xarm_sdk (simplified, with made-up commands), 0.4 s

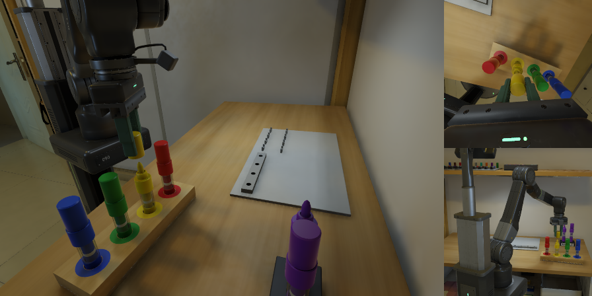R 559 -188 189, 0 0 -100, 61 -80 0, 29. Base. Camera 934 -409 370, -55 71 -44, 81 59 -5
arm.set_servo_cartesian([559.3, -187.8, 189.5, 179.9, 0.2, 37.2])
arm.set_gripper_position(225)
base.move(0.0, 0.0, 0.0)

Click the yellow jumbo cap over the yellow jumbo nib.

arm.set_servo_cartesian([560.0, -187.3, 186.0, 179.8, 0.2, 37.2])
arm.set_gripper_position(137)
base.move(0.1, 0.0, 0.0)
